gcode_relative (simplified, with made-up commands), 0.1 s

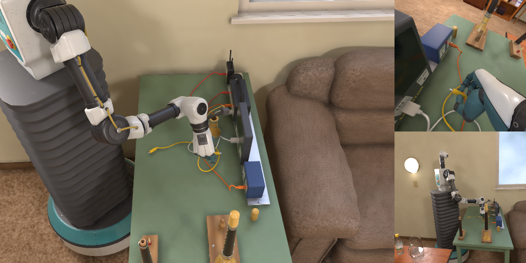R 301 -530 805, 37 -1 -93, -64 -72 -25, 0, tips 18 35 106, 19 57 108, 7 45 63, -10 43 56, -22 42 51. Base. Camera -334 -1082 1922, 46 46 -76, 72 -69 1

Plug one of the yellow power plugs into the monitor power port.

G91 G1 X5.7 Y-5.5 Z-1.6 A0.2 B0.1 C-0.3 S0.0
